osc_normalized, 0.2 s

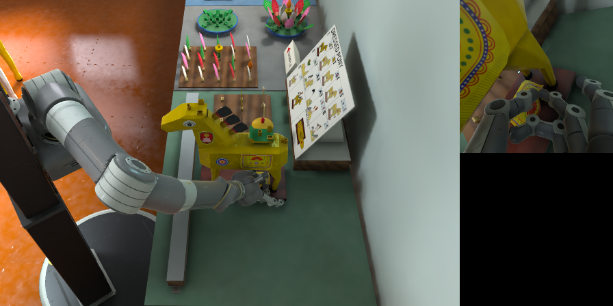R 550 -293 35, 75 19 -64, -13 -90 -43, 0, tips 0 -8 173, 30 85 178, 0 14 179, -30 -25 119. Base. Camera -23 -949 1266, 35 52 -78, 82 -57 -1

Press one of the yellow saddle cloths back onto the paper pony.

[-0.015, -0.020, 0.000, 0.000, 0.000, 0.000, 1.00, 0.000, 0.000, 0.000, 0.000, 0.000, 0.000, 0.000, 0.000, 0.000, 0.000, 0.000, 0.000, 0.000, 0.000, 0.000]
